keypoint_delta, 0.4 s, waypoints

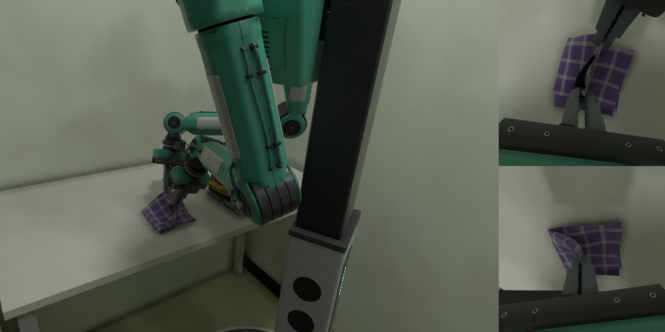R -222 522 1016, -5 92 -38, 85 24 47, 2. L -177 521 936, -42 89 18, 75 23 61, 9. Base. Camera 603, 3 38 92, 100 -9 0

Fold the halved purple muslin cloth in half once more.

R498500498504501503497499498 L499500499496500496503502502
